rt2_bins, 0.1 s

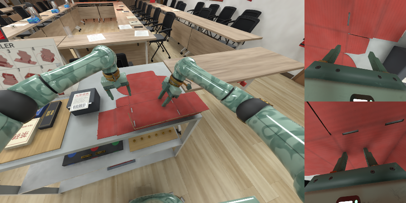R 582 -115 18, -8 44 -90, -98 -18 0, 50. L 622 105 50, 1 -6 -100, -13 99 -6, 85. Base. Head -8 48. Camera 212 -10 438, 66 -9 -75, -13 -99 0

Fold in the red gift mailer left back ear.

0 128 128 128 128 128 128 140 129 128 120 128 128 128 58 128 128 128 128 128
